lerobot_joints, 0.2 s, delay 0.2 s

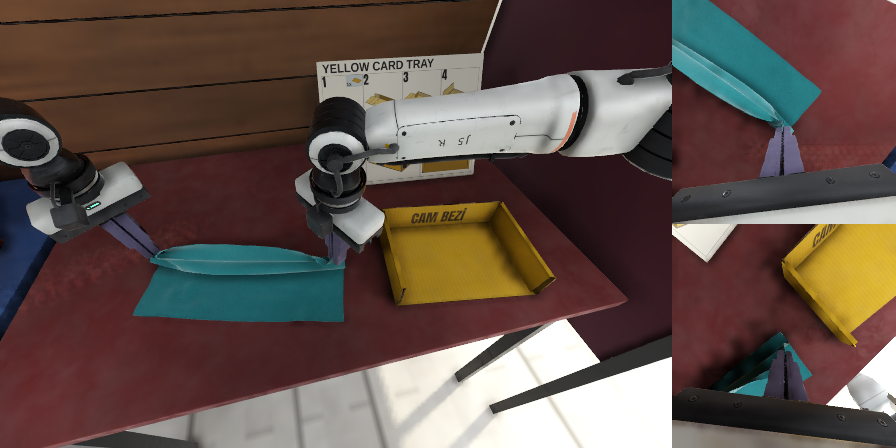R joints 98 14 -101 99 -91 79 -49, 434 -3 85, 12 0 -99, -71 -70 -8, 2. L joints 108 68 -115 108 90 -74 -99, 455 354 78, 12 -1 -99, -67 74 -8, 2. Torso joints 330. Base. Head 0 49. Camera 148 0 496, 66 0 -75, 0 -100 0
{"right_j1.pos": 97.7, "right_j2.pos": 13.6, "right_j3.pos": -100.7, "right_j4.pos": 98.8, "right_j5.pos": -90.6, "right_j6.pos": 79.5, "right_j7.pos": -49.0, "right_grip.pos": 2, "left_j1.pos": 107.6, "left_j2.pos": 67.9, "left_j3.pos": -115.1, "left_j4.pos": 107.5, "left_j5.pos": 89.8, "left_j6.pos": -74.3, "left_j7.pos": -98.6, "left_grip.pos": 2, "t1.pos": 329.7, "forward.pos": 0.0, "left.pos": 0.0, "turn_left.pos": 0.0, "pan.pos": -0.1, "tilt.pos": 48.7}

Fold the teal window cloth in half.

{"right_j1.pos": 96.9, "right_j2.pos": 12.2, "right_j3.pos": -99.9, "right_j4.pos": 90.0, "right_j5.pos": -88.1, "right_j6.pos": 80.4, "right_j7.pos": -56.7, "right_grip.pos": 0, "left_j1.pos": 106.8, "left_j2.pos": 60.8, "left_j3.pos": -115.7, "left_j4.pos": 97.2, "left_j5.pos": 94.1, "left_j6.pos": -73.9, "left_j7.pos": -102.8, "left_grip.pos": 1, "t1.pos": 329.7, "forward.pos": 0.0, "left.pos": 0.0, "turn_left.pos": 0.0, "pan.pos": -0.1, "tilt.pos": 48.6}
